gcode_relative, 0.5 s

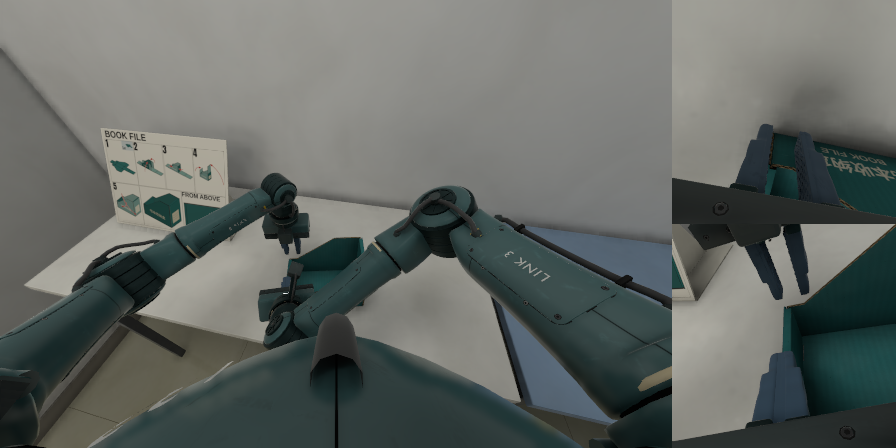R 393 121 81, 79 22 -57, 20 -97 -10, 0. L 502 124 73, 0 0 -100, 4 -100 0, 22. Base. Head 0 46. Camera 107 -1 578, 70 0 -71, 0 -100 0

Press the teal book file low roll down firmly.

T1 G91 G1 X0.0 Y0.0 Z0.0 A0.0 B0.0 C0.0 S0.1
T2 G91 G1 X-21.4 Y-2.8 Z-9.1
